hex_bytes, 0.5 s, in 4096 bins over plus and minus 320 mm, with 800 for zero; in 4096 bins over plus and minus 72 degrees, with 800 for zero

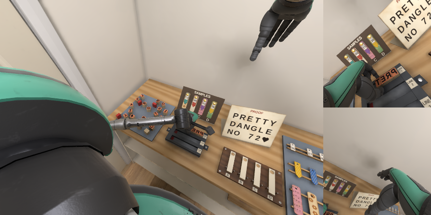R 281 165 376, 0 100 0, 60 0 80, 96, tips 15 -12 123, 21 106 124, 4 106 125, -13 107 122, -28 104 102. L 133 552 351, 2 100 1, -51 2 -86, 16, tips 15 -24 124, 15 -66 125, 7 -45 63, -10 -43 56, -22 -42 51. Base. Head 37 46. Camera 1389, -2 74 67, 100 3 0

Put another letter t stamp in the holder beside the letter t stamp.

8008008008008008000008008008008008008008008008008008008008008008007FE802775800800800BD67FF8078008007E88007FC804834803816835804814835800800800800800
